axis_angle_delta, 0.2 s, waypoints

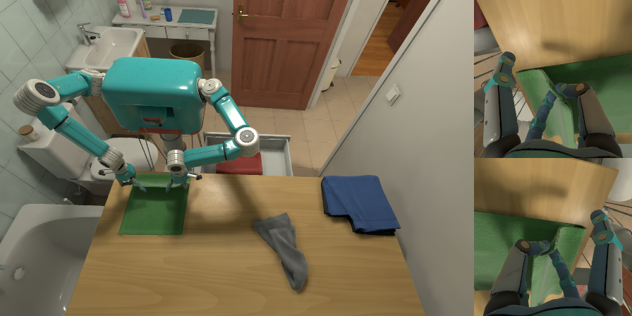R 377 -85 913, -7 5 -100, -82 57 9, 0, tips 0 -14 122, 75 0 122, 0 -2 122, -84 0 118. L 377 148 913, -7 -5 -100, 81 58 -9, 0, tips 0 13 122, 75 0 122, 0 1 122, -77 0 122. Base. Camera 884 380 1881, -57 2 -82, -3 100 4

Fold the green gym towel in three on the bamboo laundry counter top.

right position: 1.3 -0.1 -1.4; rotation: 0.23 0.35 -0.91 4.4; thumb: 0.0 2.5 -1.7; index: 0.0 0.0 0.0; middle: 0.0 -3.2 -3.3; ring: -0.2 0.0 -0.1
left position: 1.3 0.0 -1.3; rotation: -0.24 0.25 0.94 4.3; thumb: 0.0 -2.4 -1.7; index: 0.0 0.0 -0.1; middle: 0.0 3.2 -3.4; ring: 0.0 0.0 0.0
